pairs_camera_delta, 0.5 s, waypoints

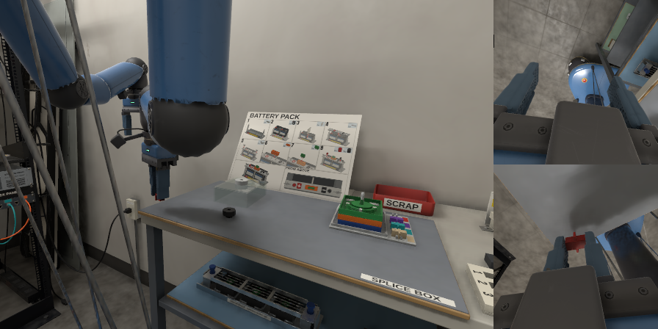R -218 69 643, -3 98 20, 67 17 -72, 26. L -394 -116 937, -3 98 20, 94 9 -32, 94. Base. Camera 261, 3 -98 -20

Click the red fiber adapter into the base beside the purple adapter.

R: position x=+136 y=-41 z=-12 rotation rx=+0.0 ry=-5.0 rz=-1.2 grip=-10 | L: position x=+0 y=+0 z=+0 | base forward=+0 left=+0 turn_left=+0.0
